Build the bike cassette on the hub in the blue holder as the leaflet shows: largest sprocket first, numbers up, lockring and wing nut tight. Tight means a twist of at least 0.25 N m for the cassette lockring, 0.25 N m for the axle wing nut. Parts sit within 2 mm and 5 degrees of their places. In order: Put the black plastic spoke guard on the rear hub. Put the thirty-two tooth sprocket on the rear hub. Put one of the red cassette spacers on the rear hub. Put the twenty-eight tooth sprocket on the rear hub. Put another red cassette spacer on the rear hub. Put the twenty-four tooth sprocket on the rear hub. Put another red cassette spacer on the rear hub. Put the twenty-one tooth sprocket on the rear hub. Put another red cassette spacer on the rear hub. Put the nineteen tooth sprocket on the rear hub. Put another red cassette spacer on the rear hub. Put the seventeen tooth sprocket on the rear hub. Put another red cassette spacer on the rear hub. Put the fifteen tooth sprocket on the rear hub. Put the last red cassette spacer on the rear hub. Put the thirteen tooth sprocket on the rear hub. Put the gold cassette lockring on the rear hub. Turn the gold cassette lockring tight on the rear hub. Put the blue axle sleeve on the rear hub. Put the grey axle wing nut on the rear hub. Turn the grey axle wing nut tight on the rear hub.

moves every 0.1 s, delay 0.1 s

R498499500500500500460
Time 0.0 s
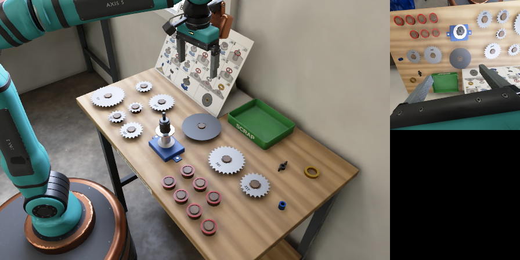C544 R503632442500600500427500568110

R499498500500505500460
R499498501500512500460
R500497502500525500476
R499496504500537500500
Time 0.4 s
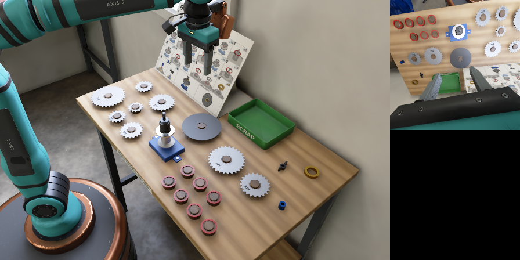C544 R503632442500600500433500574061

R500495505500548500500
R500495505500553500500
R500496505500554500500
R500496505500554500500
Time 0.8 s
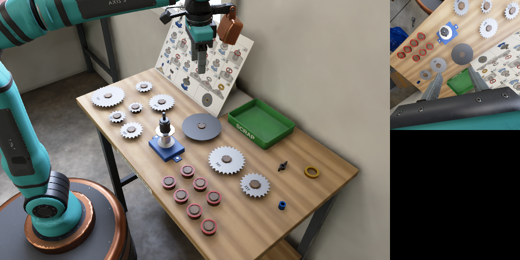C544 R503631444500600500484500599061

R500495505500555499500
R500495505500555499500
R500495505500555500500
R500496505500553500500
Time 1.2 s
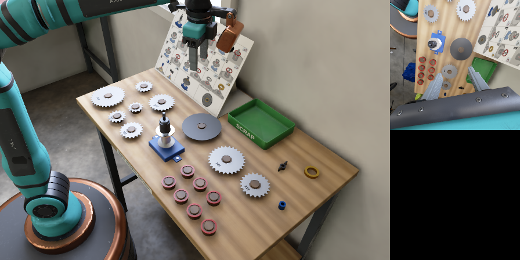C544 R504630446500600500548500587061

R501496505500546500500
R500497504500536500500
R499497502500522500500
R499498501500511500500
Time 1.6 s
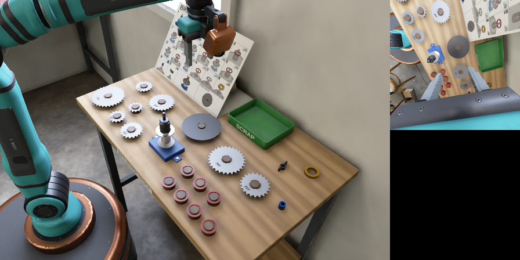C544 R504629447500600500586500550061

hold
hold
R498499500
hold
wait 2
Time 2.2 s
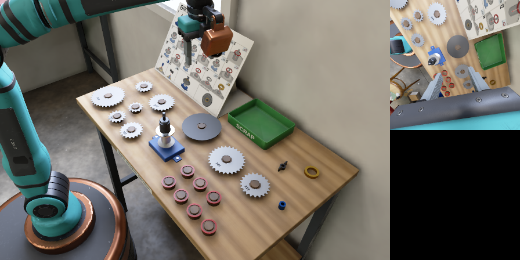C544 R504629448500600500589500545061

hold
hold
R498498500
R497498500
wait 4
B496500500
B484499500
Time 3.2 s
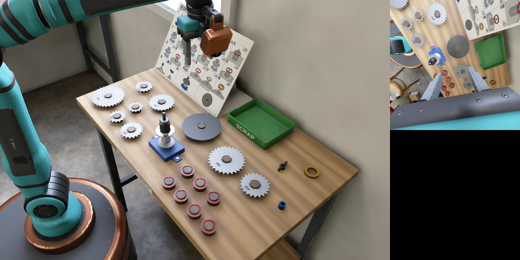C544 R504628448500600500589500546061

B469499500
B454499500
B444498500
B438498500
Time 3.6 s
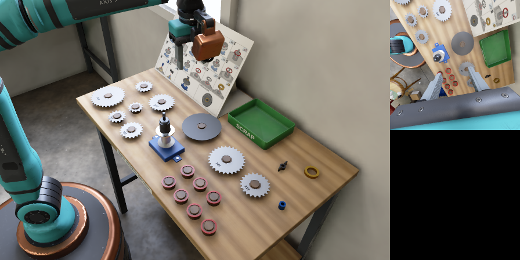C544 R497628439500600500589500546061

B438498500
B442498500
B450498500
B463499500
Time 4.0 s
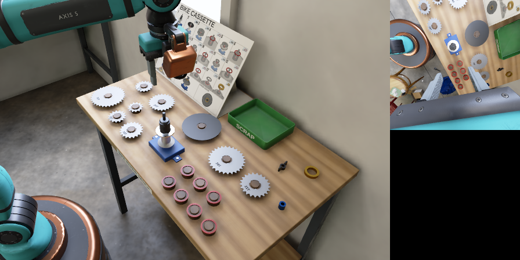C544 R481628421500600500589500545061

B479500500
hold
hold
hold
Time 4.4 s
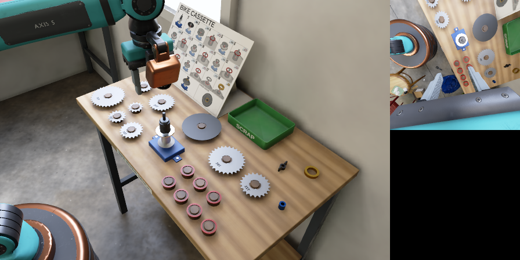C544 R474628413500600500589500546061

hold
hold
R498498499
hold
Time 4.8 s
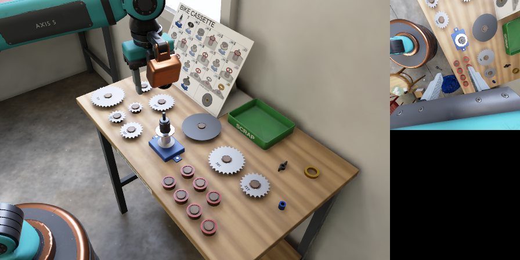C544 R474628414500600500589500546061

hold
R499502502498493500500
R499506505495485500500
R500512509490472500500
R501516512487462499500
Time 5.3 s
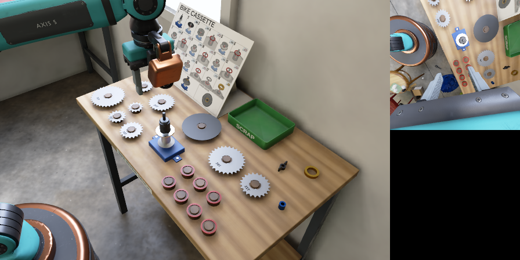C544 R474629414500600498586501552061

R502519514485454500500
R502520514484452502500
R503520515483452504500
R503520515482452505500
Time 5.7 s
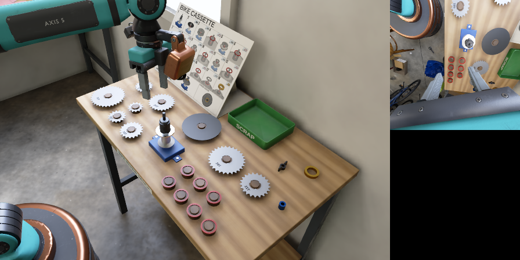C544 R475636419504598482550513586061

R503519515482452506500
R502518514481452508500
R502518514480453509500
R503518515479453511500
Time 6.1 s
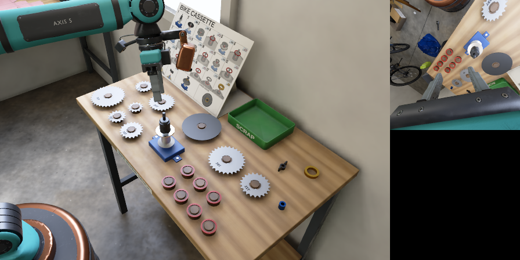C544 R477643424513593465493536593061

R503518515479454512500
R504518515479455513500
R504517515478456514500
R504517515477457514500
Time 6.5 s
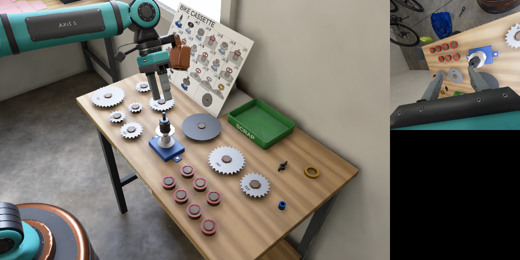C544 R478650429524585453441551562061

R504517515475457515500
R503517515475458516500
R504517515473458517500
R504517516473459517500
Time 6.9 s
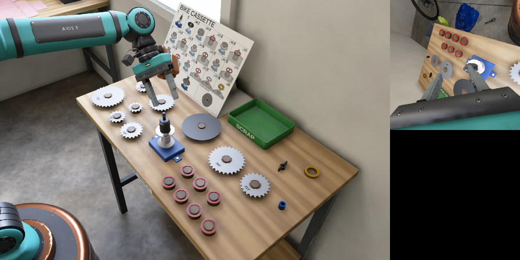C544 R480656434536575444412548507061

R504517516471460517500
R504516517471461517500
R504516517469462517500
R504516517468462517500
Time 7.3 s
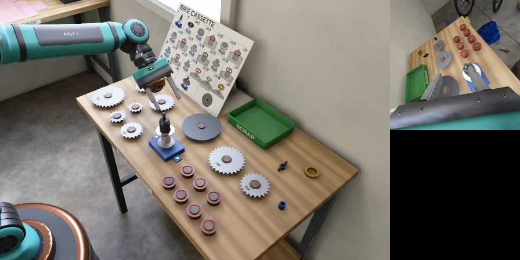C544 R482663440550564442416521451061

R504517516467463517500
R504516517467464517500
R504516517466465517500
R504516518465465517500
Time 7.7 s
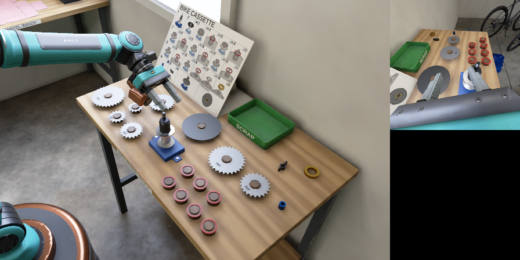C544 R484669446564553444447478418061

R504516517463465516500
R504516517463466515500
R503516518462467514500
R503516518461467514500
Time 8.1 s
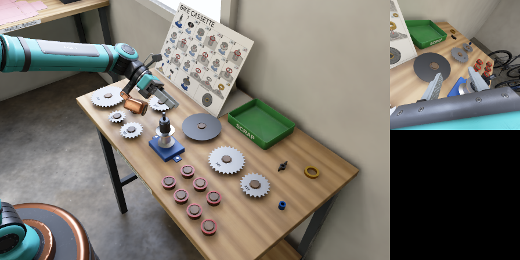C544 R486675452576545453491435424061

R503516518461468513500
R503516517462470511500
R502512514469476507500
R501509510477483503500
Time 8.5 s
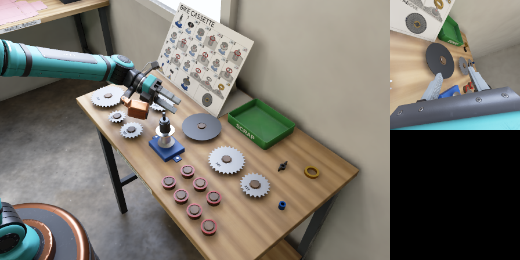C544 R487681459585538465526410466061

R500503505488491501500
hold
hold
hold
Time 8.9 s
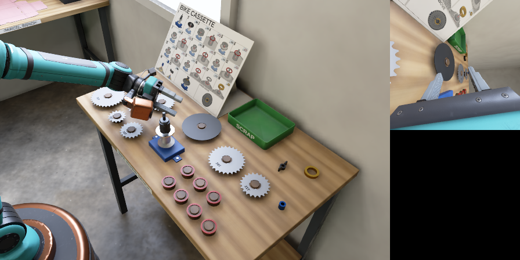C544 R488684462589534470533406489061

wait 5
R500499499
hold
hold
hold
R501501499
R502505499
R504511498
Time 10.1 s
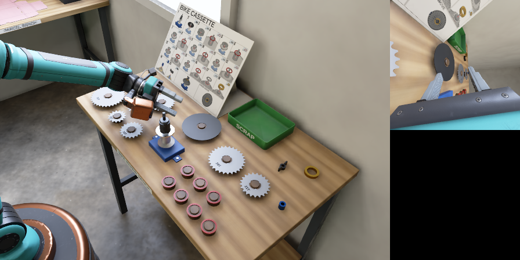C544 R488684462589534471533406489061

R506516498
R508518497
R510518496
R511513495
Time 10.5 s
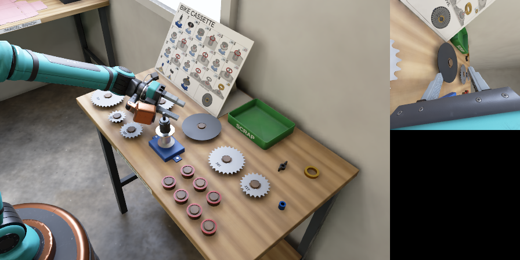C544 R490689461589534471533406489061

R512509495
R513504495
R512501495
R510499496
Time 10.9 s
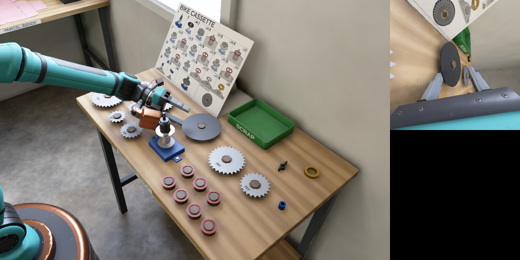C544 R494693460589534471533406489061

R506498497
R503498499
hold
hold
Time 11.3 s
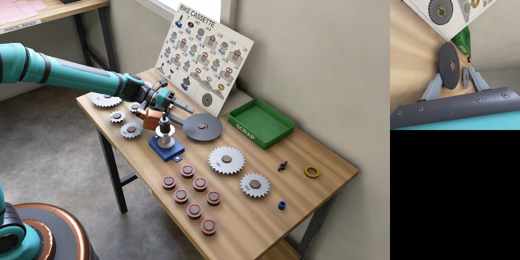C544 R497693458589535471533406489061

R499499499500500499460
R499499499500500499460
R499499499500500500460
R500498500500500500467
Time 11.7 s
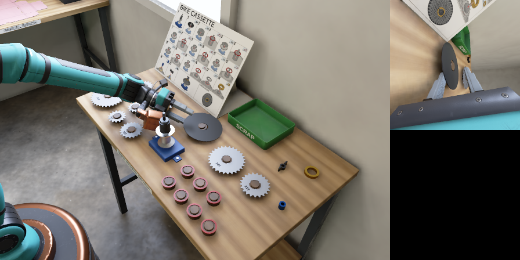C544 R497693458589534471532406489033

hold
hold
R499496499
R498490499
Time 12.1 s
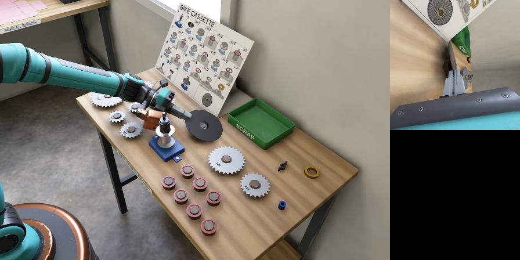C544 R498693459589534471532406489001

R496477498499500498500
R493462495499500496500
R488449491498500493500
R483440488497499491500
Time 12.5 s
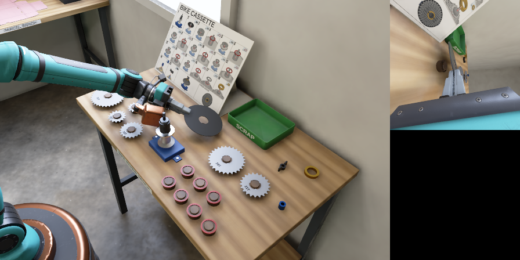C544 R496684458590531470530405490001

R477440485496500489500
R471446480496500488500
R464461474497500488500
R455476468497500488500
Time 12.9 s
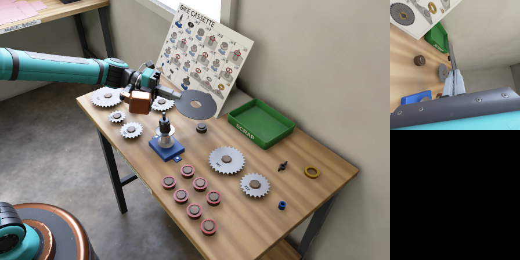C544 R488665452593519469518402495001

R450489465496500488500
R449498465496500489500
R457507471497500491500
R470517479498500494500
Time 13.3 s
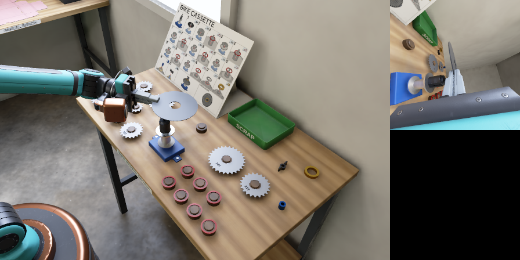C544 R471661440595504469504400499001

R484523489
R494523495
R498516498500501499500
hold
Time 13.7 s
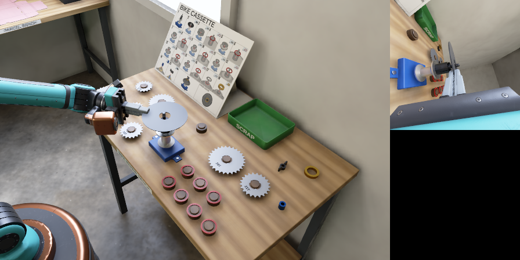C544 R466669437595500469500400500001

hold
hold
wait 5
R499500500
R498504500
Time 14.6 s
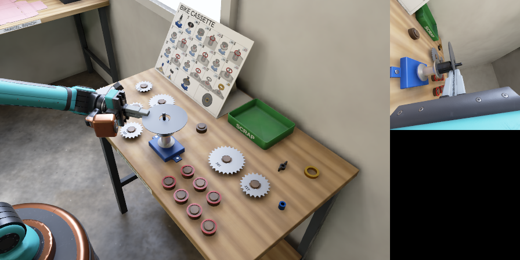C544 R465670436595500469500400500001

R498509499
R498515499
R499518499
R499520500
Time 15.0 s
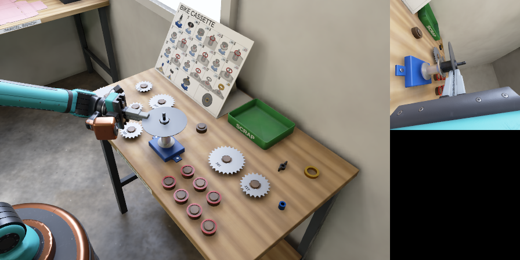C544 R465674436595500469500400500001

R499519500
R499517499
R499513499
hold
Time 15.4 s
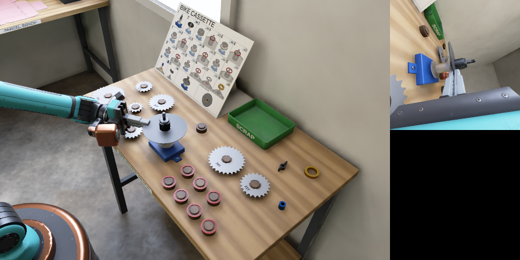C544 R465681436595500469500400500001

hold
hold
R500499499500500500512
hold
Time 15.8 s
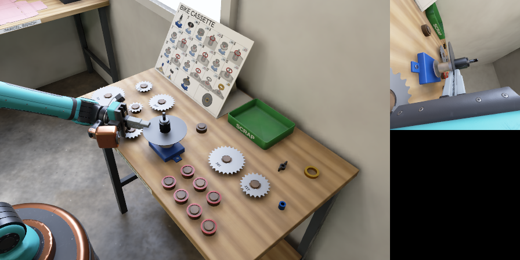C544 R465682436595500469500400500002

hold
R499499500
hold
R495499501
R491499502
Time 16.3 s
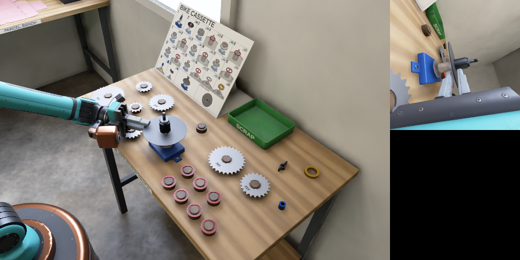C544 R465682436595500469500400500013

R482499505
R476499509501500501500
R469499518502501502500
R466499527503502503540
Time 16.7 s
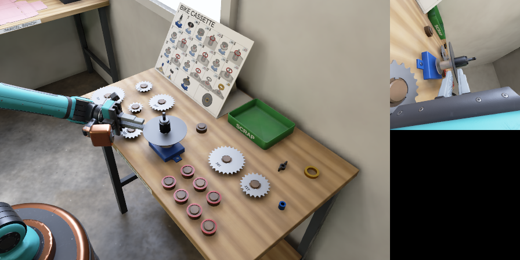C544 R459682439595500469500400500013

R463500538504504503540
R462500545506505502540
R461500549506506502524
R460500549506506503500
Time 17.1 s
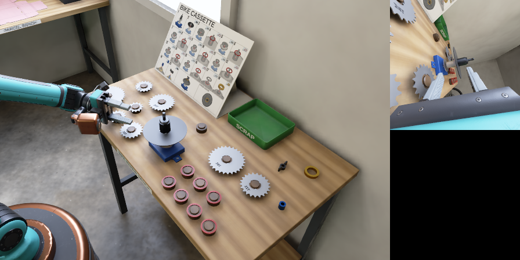C544 R446682452593505464503400494060

R460500549506506504500
R460500549505506505500
R460500549504505506500
R460501549504505507500
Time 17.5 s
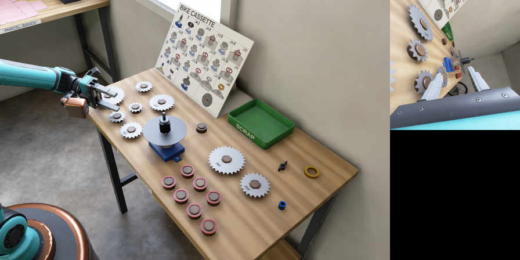C544 R432682469590512458507401487060

R460501549504505508500
R460501549503505508500
R460501549502505509500
R460501549501504509500
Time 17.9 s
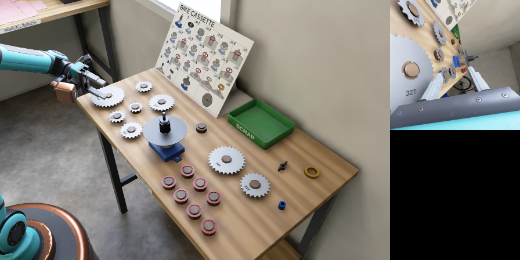C544 R418683487586522454515403483060

R461501548500504509500
R463500546500504509500
R470500537500503508500
R478500527500502506500
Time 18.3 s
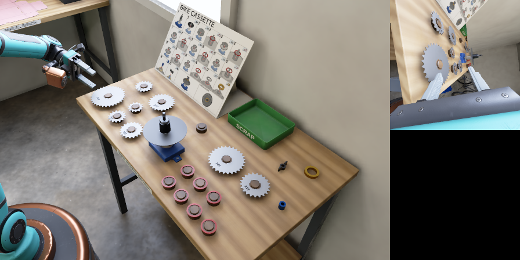C544 R405684504581531450525405481060

R488500514
R495499505
hold
hold
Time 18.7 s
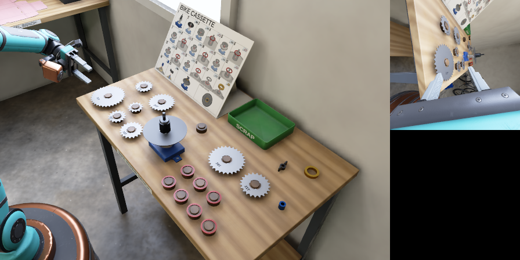C544 R400684509579534449528406481060

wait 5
R501499499
hold
hold
hold
R501501498
R502505497
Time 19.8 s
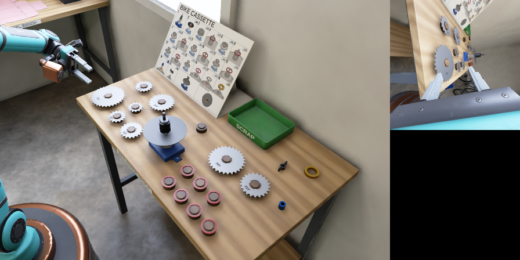C544 R401684509579534449528406481060

R504511497500500501500
R505515496
R507518495
R509518493
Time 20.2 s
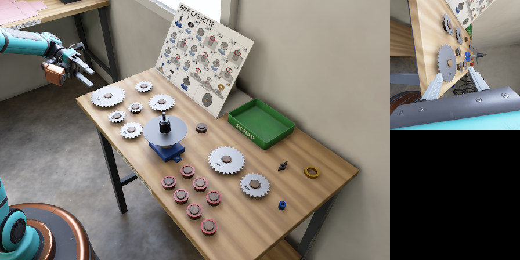C544 R402688509579534449529406481060

R511514492
R512508492
R512503491
R511500492
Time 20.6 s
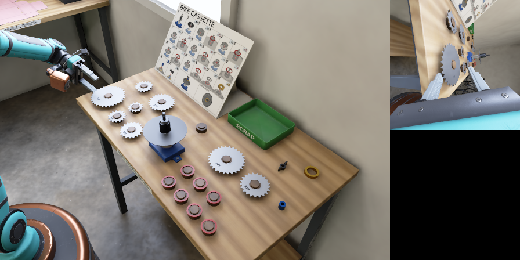C544 R406693506579534449529406482060

R509499493
R506499495
R504499496
hold
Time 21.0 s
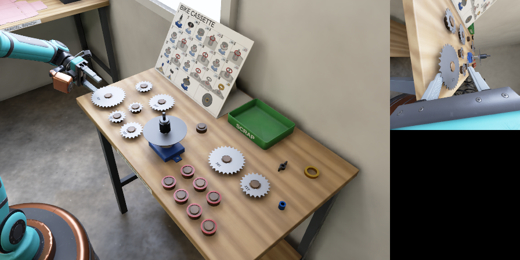C544 R409693504579535449529406481060

hold
R500499499500500500460
R499499499500500500460
R499499499500500500460
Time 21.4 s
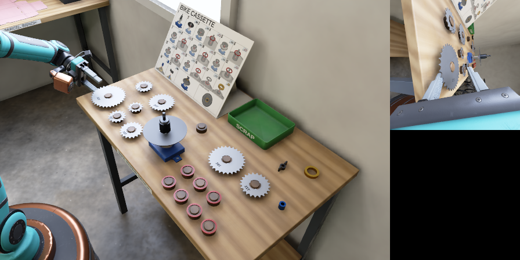C544 R409693504579535449529406482046

R500498499500500500465
hold
hold
hold
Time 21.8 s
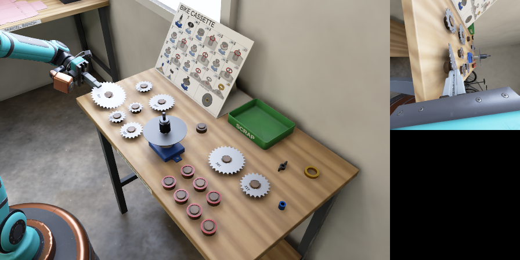C544 R409693504579535449529406482001

R500493498
R502487496500500499500
R509478488499499498500
R519472477498498497500
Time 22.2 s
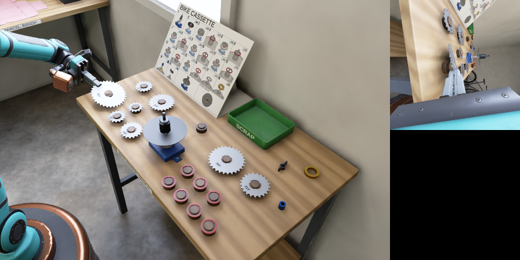C544 R409691504579534449529406482001

R530469465497497495500
R537470456497497494500
R541472452496496493500
R542473450496496493500
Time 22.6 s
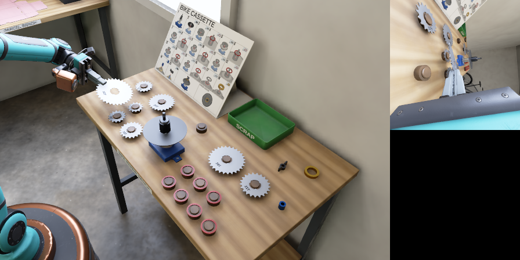C544 R420681492582529450525404485001

R542473450496496493500
R542473450497496493500
R542473450497496493500
R541473450497496492500
